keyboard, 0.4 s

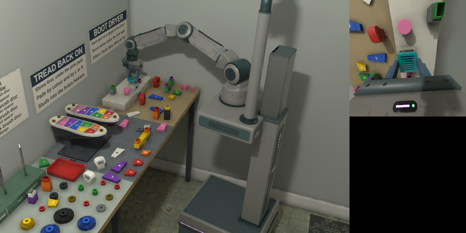R -227 1049 2162, 0 100 -1, -94 0 35, 49. Base. Camera 1174, 2 52 85, 100 -3 0

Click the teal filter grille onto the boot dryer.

> f7 x10
